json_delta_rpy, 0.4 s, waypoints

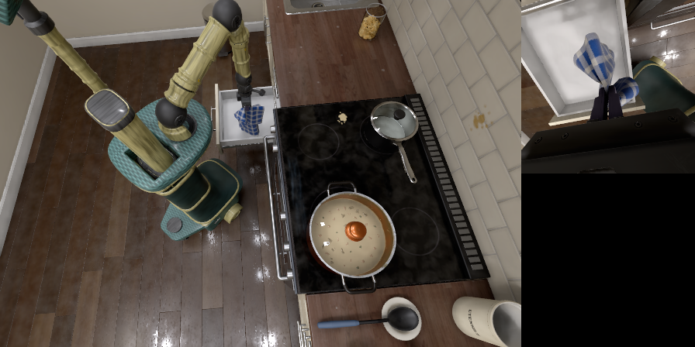R 420 -32 741, -1 0 -100, -71 -71 1, 4. Camera -133 -643 1864, 26 26 -93, 65 -76 -3

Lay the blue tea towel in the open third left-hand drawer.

{"arm": {"position": {"x": -0.3, "y": 0.1, "z": -18.9}, "rotation": {"roll": 0.0, "pitch": 0.0, "yaw": 0.1}, "grip": 0.00}}
